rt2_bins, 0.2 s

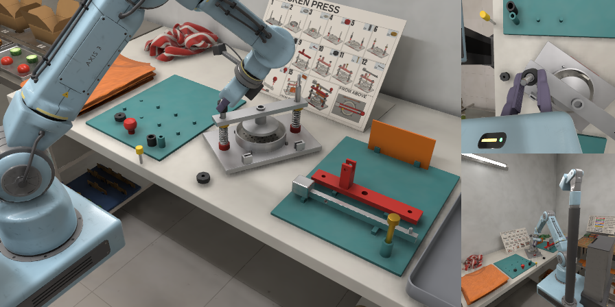R 527 -114 997, -14 56 -81, 97 25 0, 22. Base. Camera -251 -755 1580, 63 51 -59, 62 -78 -2

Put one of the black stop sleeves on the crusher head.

0 128 128 117 128 128 128 255 128 128 128
